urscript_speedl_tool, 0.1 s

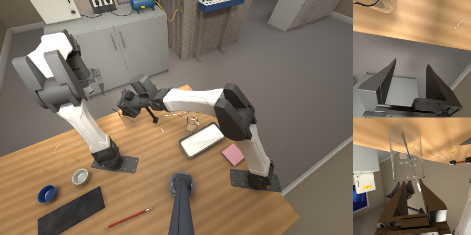R -234 526 389, -89 44 14, -11 8 -99, 33. L -389 501 459, -2 100 1, -90 -1 -45, 75. Camera 1453, 0 83 56, 100 0 0

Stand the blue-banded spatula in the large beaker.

speedl(in_tool([0.000, 0.000, 0.000, 0.00, 0.00, 0.00]), a=5) # right
rq_move(119) # right
speedl(in_tool([0.000, 0.000, 0.000, 0.00, 0.00, 0.00]), a=5) # left
rq_move(0) # left
